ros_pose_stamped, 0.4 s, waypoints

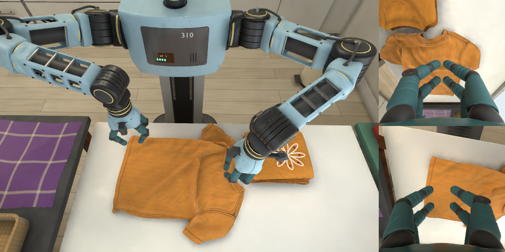R 361 -126 141, 0 1 -100, -15 99 1, 31, tips 19 -23 132, 19 24 131, -19 24 131, -19 -24 131. L 468 168 141, 1 -21 -98, 100 0 1, 4, tips 18 10 131, 19 -10 131, -19 -10 131, -19 10 131. Base. Camera 715 58 749, -54 -2 -84, -2 100 -1
right_pose: {position: {x: 0.3610, y: -0.1257, z: 0.1406}, orientation: {x: -0.075, y: 0.997, z: 0.003, w: 0.000}}
right_gripper: {position: 0.0307}
right_thumb: {thumb_x: 0.0190, thumb_y: -0.0233, thumb_z: 0.1316}
right_index: {index_x: 0.0186, index_y: 0.0236, index_z: 0.1314}
right_middle: {middle_x: -0.0186, middle_y: 0.0238, middle_z: 0.1310}
right_ring: {ring_x: -0.0186, ring_y: -0.0239, ring_z: 0.1310}
left_pose: {position: {x: 0.4680, y: 0.1683, z: 0.1412}, orientation: {x: 0.703, y: 0.703, z: -0.074, w: 0.078}}
left_gripper: {position: 0.0039}
left_thumb: {thumb_x: 0.0183, thumb_y: 0.0099, thumb_z: 0.1315}
left_index: {index_x: 0.0186, index_y: -0.0102, index_z: 0.1312}
left_middle: {middle_x: -0.0186, middle_y: -0.0098, middle_z: 0.1310}
left_ring: {ring_x: -0.0186, ring_y: 0.0099, ring_z: 0.1311}
base: {forward: 0.0000, left: 0.0000, turn_left: 0.000}

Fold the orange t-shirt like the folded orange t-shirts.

right_pose: {position: {x: 0.3675, y: -0.1673, z: 0.1312}, orientation: {x: -0.045, y: 0.999, z: -0.002, w: -0.001}}
right_gripper: {position: 0.0308}
right_thumb: {thumb_x: 0.0190, thumb_y: -0.0229, thumb_z: 0.1315}
right_index: {index_x: 0.0186, index_y: 0.0233, index_z: 0.1314}
right_middle: {middle_x: -0.0186, middle_y: 0.0240, middle_z: 0.1310}
right_ring: {ring_x: -0.0186, ring_y: -0.0236, ring_z: 0.1310}
left_pose: {position: {x: 0.4580, y: 0.1618, z: 0.1421}, orientation: {x: 0.703, y: 0.703, z: -0.073, w: 0.076}}
left_gripper: {position: 0.0038}
left_index: {index_x: 0.0186, index_y: -0.0105, index_z: 0.1314}
left_middle: {middle_x: -0.0186, middle_y: -0.0094, middle_z: 0.1311}
left_ring: {ring_x: -0.0186, ring_y: 0.0103, ring_z: 0.1317}
